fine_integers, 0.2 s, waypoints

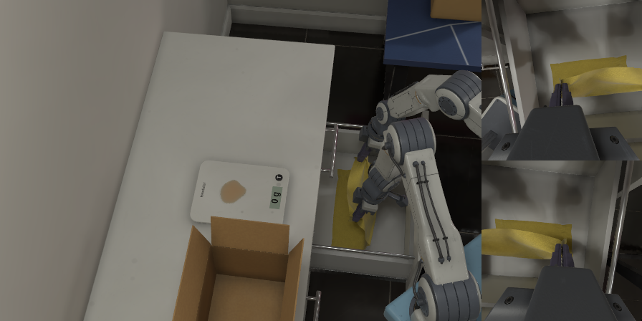R 818 -94 144, 18 17 -97, 70 -71 0, 2. L 676 47 146, 16 15 -98, 70 -71 1, 2. Camera 32 790 1990, 46 -27 -85, -59 -81 -6
81768,-9363,14391,-28026,-11522,-3536,200,67622,4678,14558,-28201,-11590,-3198,190

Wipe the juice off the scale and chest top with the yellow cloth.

80591,-10961,20391,-27996,-11569,-3438,25,66442,3077,20558,-28219,-11530,-3158,0
